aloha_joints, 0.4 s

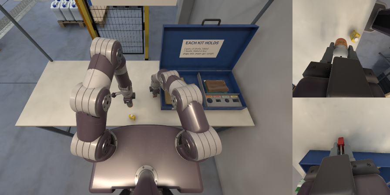R joints -14 75 31 41 0 33 -89, 518 -74 846, -1 0 -100, 97 24 -1, 21. L joints -13 43 20 112 3 4 -81, 377 117 980, 0 -1 -100, -100 1 0, 45. Torso joints 892. Base. Head 0 62. Camera 8 0 1749, 47 0 -88, 0 -100 0
[-0.222, 0.755, 0.351, 1.960, 0.059, 0.067, -1.421, 0.48, -0.248, 1.310, 0.539, 0.720, -0.001, 0.580, -1.561, 0.22, 0.892, 0.000, 0.000, 0.000, -0.001, 1.084]

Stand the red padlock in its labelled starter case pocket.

[-0.222, 0.755, 0.351, 1.961, 0.060, 0.067, -1.421, 0.43, -0.248, 1.296, 0.543, 0.729, -0.001, 0.583, -1.561, 0.12, 0.892, 0.000, 0.000, 0.000, -0.002, 1.084]
